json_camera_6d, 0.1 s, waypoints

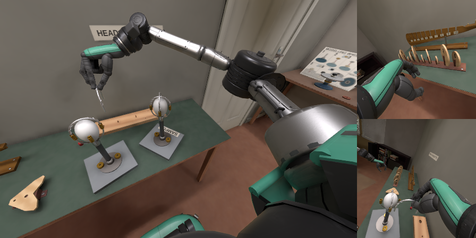R -260 -108 375, -30 89 35, -91 -16 -38, 1, tips 14 36 125, 24 51 126, 6 54 125, -10 41 62, -21 40 56. L -642 395 183, -20 40 90, 90 43 1, 35, tips 15 -22 124, 24 -72 125, 6 -72 126, -10 -40 66, -22 -39 60. Base. Head -27 38. Camera 547, 5 -72 -69
{"right": {"position": [-0.260, -0.108, 0.375], "rotation": [0.283, 0.434, -0.855, -0.910, -0.161, -0.383], "gripper": 0.001, "thumb": [0.014, 0.036, 0.125], "index": [0.024, 0.051, 0.126], "middle": [0.006, 0.054, 0.125], "ring": [-0.010, 0.041, 0.062], "little": [-0.021, 0.040, 0.056]}, "left": {"position": [-0.642, 0.395, 0.183], "rotation": [0.376, -0.812, 0.446, 0.905, 0.426, 0.014], "gripper": 0.035, "thumb": [0.015, -0.022, 0.124], "index": [0.024, -0.072, 0.125], "middle": [0.006, -0.072, 0.126], "ring": [-0.010, -0.040, 0.066], "little": [-0.022, -0.039, 0.060]}, "base": [0.000, 0.000, 0.000], "head": [-0.473, 0.664]}

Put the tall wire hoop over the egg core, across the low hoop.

{"right": {"position": [-0.284, -0.080, 0.318], "rotation": [0.511, 0.369, -0.776, -0.832, -0.013, -0.554], "gripper": 0.000, "thumb": [0.016, 0.043, 0.123], "index": [0.024, 0.053, 0.126], "middle": [0.006, 0.052, 0.124], "ring": [-0.010, 0.041, 0.061], "little": [-0.021, 0.040, 0.056]}, "left": {"position": [-0.642, 0.396, 0.183], "rotation": [0.376, -0.811, 0.448, 0.905, 0.425, 0.011], "gripper": 0.034, "thumb": [0.015, -0.022, 0.124], "index": [0.024, -0.072, 0.125], "middle": [0.006, -0.072, 0.126], "ring": [-0.010, -0.040, 0.065], "little": [-0.021, -0.039, 0.058]}, "base": [0.000, 0.000, 0.000], "head": [-0.464, 0.663]}
